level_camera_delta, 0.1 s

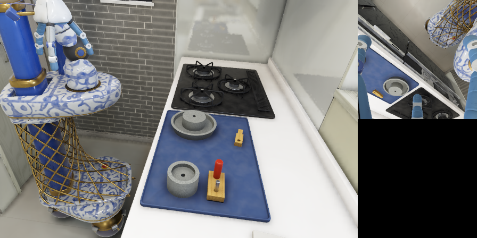R -324 239 675, 0 100 0, -16 0 99, 142, tips 0 -82 147, 71 41 147, -71 41 147. Base. Camera 1429, 3 55 84, 100 -5 0

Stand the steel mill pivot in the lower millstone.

R501501498500500500500 B507472501
